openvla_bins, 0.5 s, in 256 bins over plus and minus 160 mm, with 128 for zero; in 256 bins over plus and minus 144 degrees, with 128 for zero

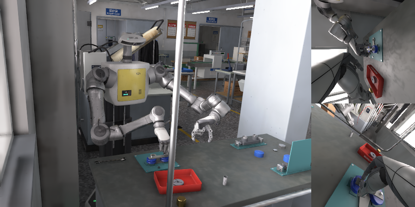R 52 282 1411, -4 97 26, 34 26 -91, 0, tips 18 40 122, 19 63 124, 7 48 68, -11 46 61. L 248 196 1365, -14 81 -57, 99 11 -8, 43, tips 12 -10 134, 16 -91 135, 7 -47 80, -11 -43 71. Camera 678, 4 -97 -25

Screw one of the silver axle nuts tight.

128 128 128 128 120 126 2 127 119 131 127 137 132 128 128 128 128 128 129 128 128 128 128 128 128 107 128 128 128 128 128 128 128 128 128 128 128 128
